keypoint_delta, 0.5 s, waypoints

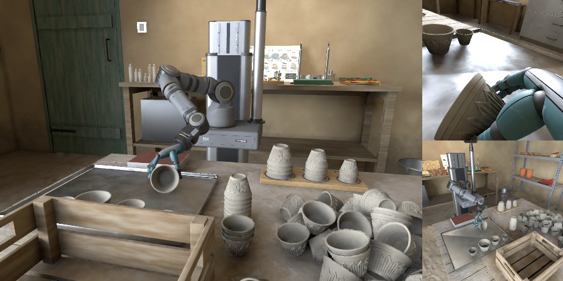R -145 339 864, 1 81 -59, -100 -1 -3, 81, tips 13 -8 104, 18 86 105, 3 86 105. Base. Camera 379, 0 25 97, 100 0 0

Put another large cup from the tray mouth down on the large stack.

R501521521505459459505462458t500500500i500500500m500500500 B500500500
